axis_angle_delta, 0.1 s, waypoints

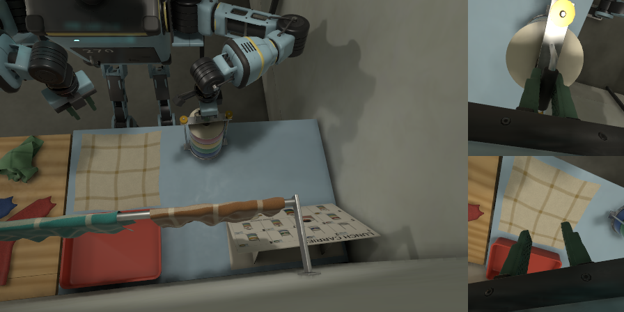R 373 -57 322, 0 1 -100, -56 83 1, 40. L 361 292 253, -1 0 -100, -100 -9 1, 15. Base. Camera 832 252 1106, -35 13 -93, 9 99 10

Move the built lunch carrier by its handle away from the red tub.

right position: -0.1 0.0 0.0; rotation: -0.33 -0.51 -0.79 0.3
left position: 0.0 0.2 1.2; rotation: 0.10 -0.99 0.10 0.7; gripper: 0.0
base: 0.0 0.0 0.0
